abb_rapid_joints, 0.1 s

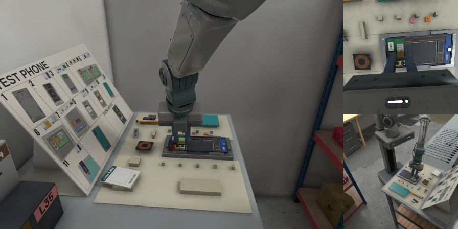R joints -28 63 -51 100 51 33 26, 602 -138 37, 9 -32 -94, -94 -34 2, 21. Torso joints 560. Camera 391 393 390, 37 -82 -44, -91 -41 -1
MoveAbsJ [-27.7,63.4,-51.0,99.8,51.3,33.4,26.4], vmax, fine, tool0;
g_MoveTo 20.8;
Set_torso [559.6];

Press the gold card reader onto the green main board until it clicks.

MoveAbsJ [-20.2,61.0,-47.0,96.0,51.7,41.7,22.0], vmax, fine, tool0;
Set_torso [557.9];
